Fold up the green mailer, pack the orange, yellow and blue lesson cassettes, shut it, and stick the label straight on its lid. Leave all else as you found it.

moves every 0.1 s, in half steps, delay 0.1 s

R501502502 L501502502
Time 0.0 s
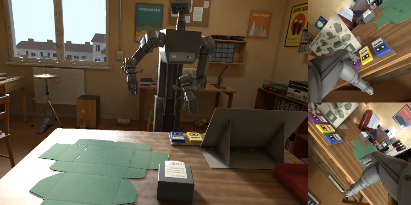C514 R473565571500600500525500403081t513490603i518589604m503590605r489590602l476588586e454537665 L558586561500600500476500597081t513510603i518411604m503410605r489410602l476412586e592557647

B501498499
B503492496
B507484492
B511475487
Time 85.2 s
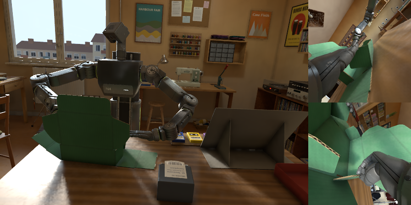C514 R407602466500589455584475452000t509545585i518533586m506538552r492537547l482535542e341554552 L479612484439578487579562502026t546413562i522377578m503371585r485378582l467397572e556574552

L490512465515508494500i501504504
L493514466511508495500i501505504
L496514466507508495500i501505504
L497514468502508496500i501505503
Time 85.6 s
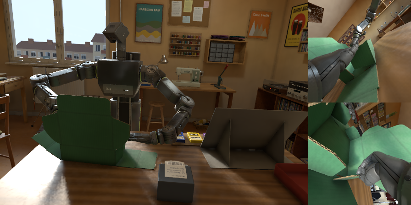C514 R407602466500589455584475452000t509545585i518533586m506538552r492537547l482535542e341554552 L477613478440580496580560503025t546413562i522378580m503371585r485378582l467397572e550575545

L499514471500508497500i502501499
L498512477500508497500
L496508483i500499497
L491508487498502497500i499497496
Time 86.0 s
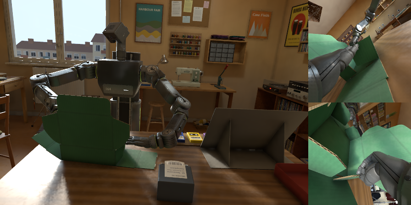C514 R407602466500589455584475452000t509545585i518533586m506538552r492537547l482535542e341554552 L476615473440580501580560499025t546413562i524380580m503371585r485378582l467397571e542575538

L491510487494500499500i499500500
L493510490493500500500
Li499502503l498501501
Rm500500501r500499501l500499501 L499506498i499499501
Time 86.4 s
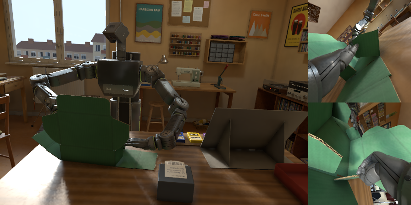C514 R407603466500589455584475452000t509546585i518532586m506538552r492537547l482535542e341554552 L475616471440580498580559497025t547413562i523379579m503371585r485378582l467396570e540576537

Li499499501
Li500500502
Ll499502502
Rr500501499 L501498502i500501501l499502503
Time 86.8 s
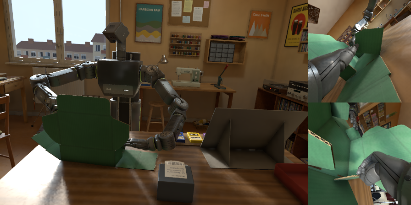C514 R407603466500589455584475452000t509546585i518532586m506538553r492536548l481535543e341554552 L475617471440580498580560496026t547413562i523379581m503371585r485378582l467396570e540576537

Rm500500499l500501499 L505476504i500499499
L507454510500496500500i500499499e524478503
L505440531491490501500i500501500l499501501
L500440559483484504500i500500499l500499498
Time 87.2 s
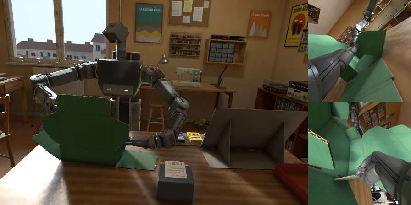C514 R407603466500589455584475452000t509546585i518532586m506538553r492537547l481535543e341554552 L475613471441580497580559497026t547413562i523378580m503371585r485378582l466397572e542575538

L495450580477480506500i500501500
L493464586480480507500
L496486577486486505500
L500506562492494503500l500499498
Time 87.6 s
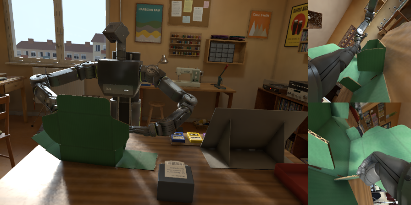C514 R407603466500589455584475452000t509546585i518532586m506538552r492537547l481535542e341554552 L475604481440578483580560499025t546413562i523380581m503371585r485378582l466398573e557571550

L502514538i500500501
hold
hold
L502502503
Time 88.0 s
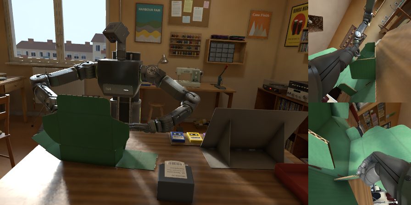C514 R407603466500589455584475452000t509546585i518532586m506538552r492537547l481535542e341554552 L474605489440577478579561499025t546413562i523379581m503371585r485378582l467399574e561571556

hold
hold
L503512498e489504488
L504528495498500501500e483512487
L503538493
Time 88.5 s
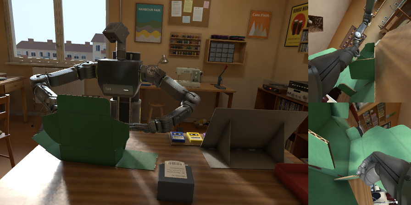C514 R407603466500589455584475452000t509546585i518532586m506538552r492537547l481535542e341554552 L474605489440577479579561499025t546413562i523380582m503371585r485378582l467398574e561571556

L502540496
L502534496500500500500
L500526497502502499500
L501518492506502498500
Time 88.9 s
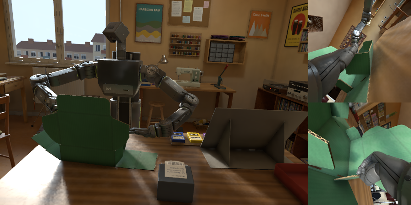C514 R407603466500589455584475452000t509546585i518532586m506538552r492537547l481535542e341554552 L474611488440577478579562498025t546413562i523380582m503371585r485378582l467398574e559574556

L498510484509504499500m500501501
L497508478512504496500i500500499
L496510473513506498500
L495512472515506497500
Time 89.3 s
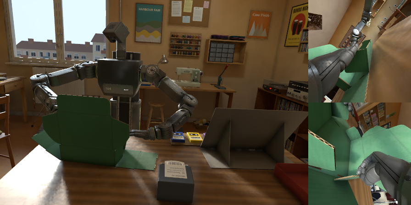C514 R407603466500589455584475452000t509546585i518532586m506538552r492537547l481535542e341554552 L474613485440578484579561500025t546413562i523379581m503371585r485378582l467398573e555575552

L495512469515508497500m500501502
L492512469515508497500t500500501i500499500m501501502l500498498
L494514467517508496500i500499500
L496514466512508496500i500501502m501500501
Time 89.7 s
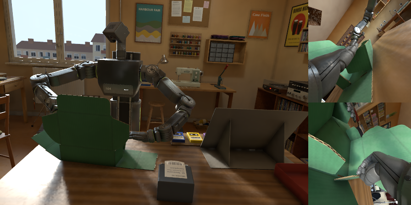C514 R407603466500589455584475452000t509546585i518532586m506538552r492537547l481535542e341554552 L473613481440579493580561501025t548412560i523377579m504372586r485378582l466397572e550575545

L496516466508508497500i499503504m500499499l500499498
L497518468503506498500
L498520470500506497500t499502505i500502502
L497518472502506496500t499503506l500499499
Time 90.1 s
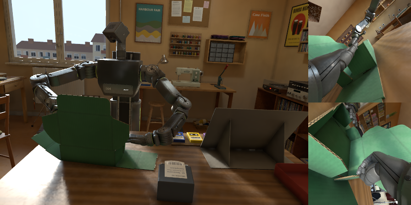C514 R407603466500589455584475452000t509546585i518532586m506538552r492537547l481535542e341554552 L472614475440580500580560501023t547411559i522380582m504371586r485378582l467397572e543576539

L496516473505504497500i500500499l500499499
L495514476508502497500t500504506
L497516478510500497500t500503505i500499499l499499498
Lt499503506l499500500
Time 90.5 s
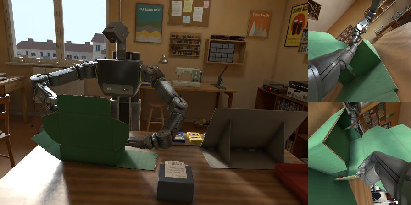C514 R407603466500589455584475452000t509546585i518532586m506538552r492537547l481535542e341554552 L471615471441580505581559501024t548412561i522380582m504371585r485378582l467396571e537575535

Rt505491505i498509505m500500501l501500501 L499516491t498503506
Rt508508495i502493494m500500502r500499501l501499501
R503508500500500500500t506492505i499509505m500499503r500498503l501499503 Ll497502501
Ri499507504m500499505r500498505l501498504
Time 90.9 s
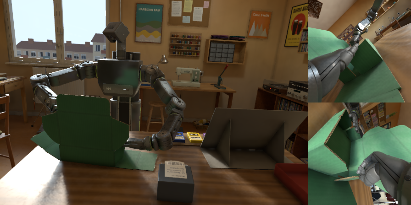C514 R407603466500589455584475452000t509544586i518534587m506538554r492536547l482535543e341554552 L471615470441580506581559502025t548413562i522380582m504371585r485378582l468395570e536575534

Rm499499506r500499505l500499505 Lt497502506l496501500
Rm499500505r500499505l500499504 Ll498502501
Rm500500504 Ll498501500
Lt497502504
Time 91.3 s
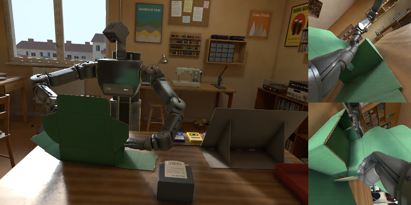C514 R407603466500589454584475453000t510543587i517538589m505537560r492534553l482533548e341554552 L471615470441580507581559502025t548413562i522380582m504371585r485378582l465397571e536575533

Rm500500502r500500501l500500501 Ll499499499
Rt505493503i500505502 Lt498503506l500498499
Rt504493503 Lt497503507l501501502
Lt497503507
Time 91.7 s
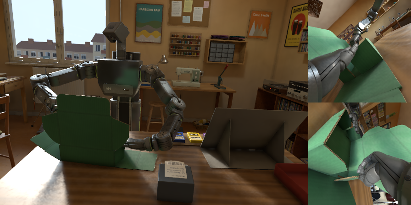C514 R407603466500589454584475452000t510543587i517538589m505536561r492534555l482533550e341554552 L471615470441580507581559502024t546412561i522380582m504371585r485378582l465396569e536575533

Rt503493503i500506503r500500501 Lt498504507l501502503
Ll501502503
Rt503492503i501506503
Ll500502502
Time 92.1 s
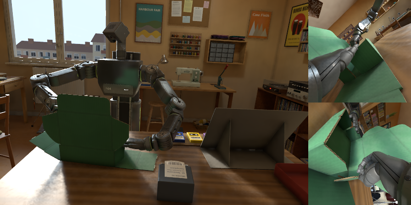C514 R407603466500589454584475452000t510543586i517538589m505536561r492534556l482533550e341554552 L471615470441580507581559502025t546413563i522380582m504371585r485378582l467397572e536575533

Ll499501501
Rt502492504i501506504 Lt498503505
Rt502493503i501505503
Rr500500499 Lt498502505
Rt502494502i502504502 Lt499503505
Rt502497501i502501500m500500499r500500498l500500499 Lt498502505l498501501
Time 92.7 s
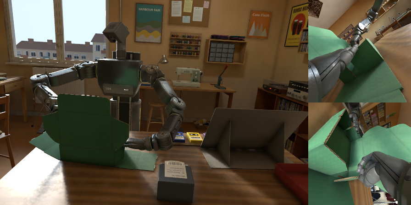C514 R407603466500589454584475452000t510542586i518539589m505536561r492534555l482533550e341554552 L471615470441580507581559502025t546413563i522380582m504371585r485378582l467397572e536575533

Rt503500499i502499498m500500498r500500498l500500498 Lt499502504
Rt504509494i504489491m500500497r500500497l501500498 Ll499500500
Ri503491493l501500498 L500518503505500497500t499502504
Rt502504498i502494496m500500497r500500498l501501498 L501518504514500495500
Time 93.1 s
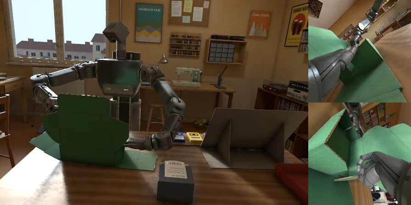C514 R407603466500589454584475452000t511543584i519539588m505537559r492534553l482533548e341554552 L471615470441580507581559502025t546412562i522380582m504371585r485378582l466397571e536575533

Rt502490506i502508505r500500498l500500498 L501520509521500495500t500504505
Rm501500500r499501499l500500499 L503520510523500494500t501504505
Rt502491505i502509506m500500503r499500501l500500501 L503520510521500495500t500503504l498504504
Rt502497502i503502501r500500503l500500502 Lt500502503
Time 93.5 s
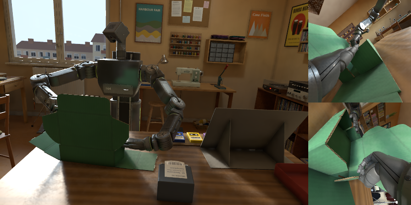C514 R407603466500589454584475452000t509541585i518540589m505537556r492534551l482533546e341554552 L471615471442580512581558506026t546414564i522380582m504371585r485378582l468394568e535575533

Rt503505497i502491493m500500501r500500501l500500501 Lt500502503
Rt504511493i504486488m500500498r500501498l500500498 Ll496504505
Rr500500498
Rt505507496i506492494m500500497r500500498 Lt501502502l495505506
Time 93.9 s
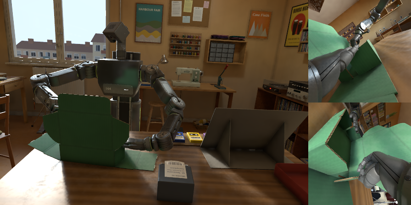C514 R407603466500589454584475452000t508541584i517540589m505537558r492534552l482534547e341554552 L472615471442580515581557508026t545414565i522380582m504371585r485378582l469394568e535574533

Rt502492505i502510508r500500498l500501498
Ri502511508m500500501r500501500l500500501 Ll495506507
Rt502492504m500500503r500500503l500500503 Lt502501501l495506507
Rt502498501i504502501m500500504l501499503 Ll495507508
